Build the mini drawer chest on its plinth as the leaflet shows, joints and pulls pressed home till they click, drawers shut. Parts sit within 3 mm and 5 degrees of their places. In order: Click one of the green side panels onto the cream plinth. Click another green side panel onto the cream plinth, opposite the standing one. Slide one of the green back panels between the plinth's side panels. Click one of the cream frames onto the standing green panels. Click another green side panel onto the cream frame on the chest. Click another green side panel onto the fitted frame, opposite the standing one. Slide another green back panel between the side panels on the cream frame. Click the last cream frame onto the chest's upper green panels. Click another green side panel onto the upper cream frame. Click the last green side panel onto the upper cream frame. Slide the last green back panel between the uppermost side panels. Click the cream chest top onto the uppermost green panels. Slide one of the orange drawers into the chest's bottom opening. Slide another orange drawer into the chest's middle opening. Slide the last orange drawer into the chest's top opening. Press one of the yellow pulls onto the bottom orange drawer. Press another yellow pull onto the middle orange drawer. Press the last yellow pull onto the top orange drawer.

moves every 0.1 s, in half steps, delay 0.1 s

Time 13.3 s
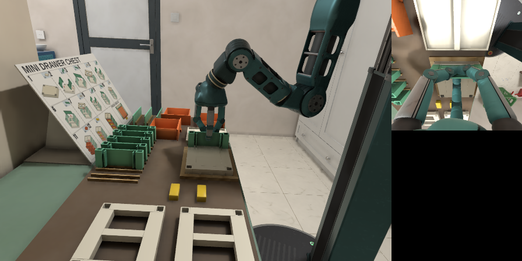C521 R512566410500600496586498449000t500494651i505503651m490506652e583539420

R500512500
R500504500
R500496500
R500490500
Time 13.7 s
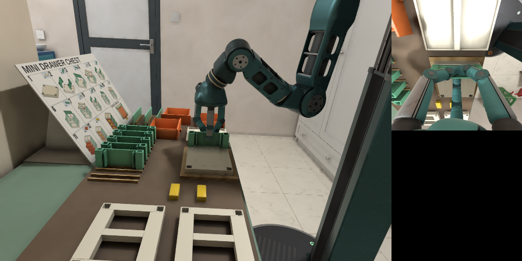C521 R512566410501600496586497449000t500494651i505503651m490506652e583539420

hold
hold
hold
R500498500
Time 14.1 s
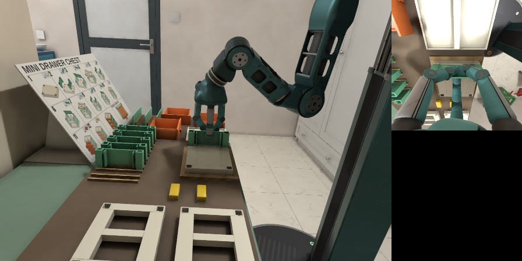C521 R512565410501600497586497449000t500494651i505503651m490506652e582539419

hold
R500500500
R500504500
hold
hold
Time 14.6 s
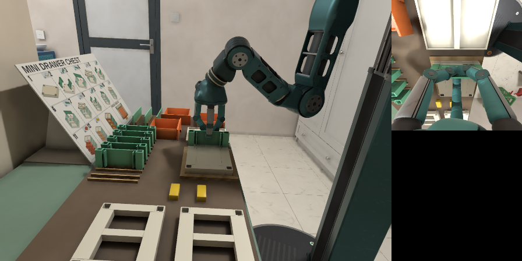C521 R512565410501600497586497449000t500494651i505503651m490506652e582539419

hold
Rt500519487i474485479m530483477
Rt500507494i488493490m516491488
Rt500492500i505503499m499500498
Rt500487502i512507502m493504500
Ri512507503m492504501
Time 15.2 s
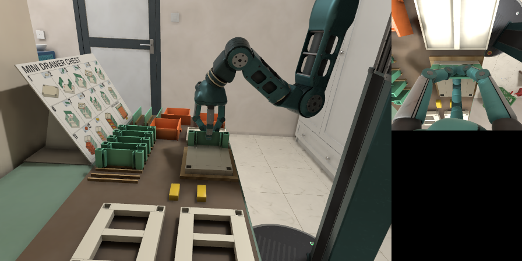C521 R512566410501600497586497449002t500492650i506504650m489506652e582539419

Rt500493502i511506503
Rt500498500i504502501m498501500
Ri501500500
R500488500i499499500
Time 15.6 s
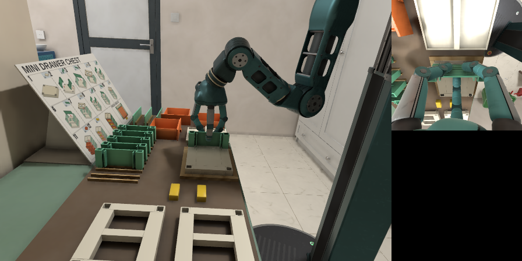C521 R512566410501600497586497449025t500480653i519511653m482510653e582539419

R500466500
R484454504500508500500
R457458510500520500500
R427474516501536498500
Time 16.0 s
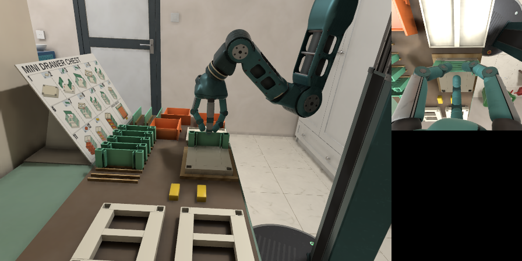C521 R511560410501600496585497447023t500481652i518510653m483510652e578538418

R400492521501550498500
R387502525503560499500
R386504527504566500500
R395502523504564500500
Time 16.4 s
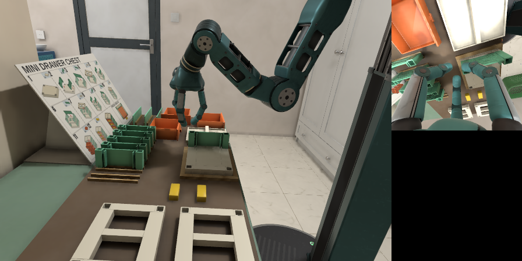C521 R492557415501600497562497422023t500481652i518510653m483510652e557533415

R400502521503560502500
R408502519503552502500
R416504518502546501500
R424504516502538501500
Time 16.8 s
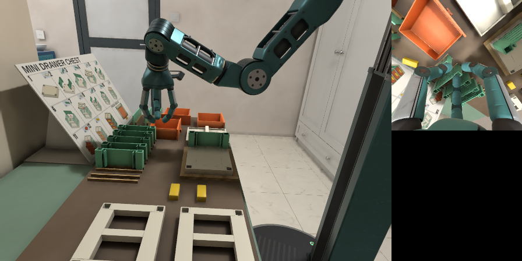C521 R471558420501600499523499403023t500481652i518510653m483510652e536521413

R434504515502528501500
R452510512502520501500
R471522506502512501500
R489524503500506500500
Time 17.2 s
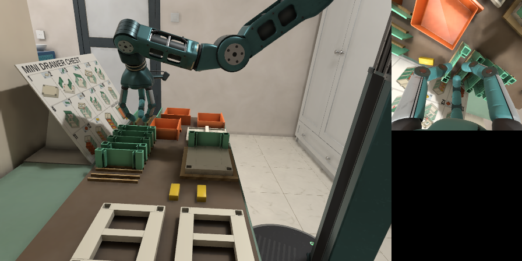C521 R458558423501600500503500400023t500481652i518510653m483510652e522506413

R497514501499502502500
hold
hold
hold
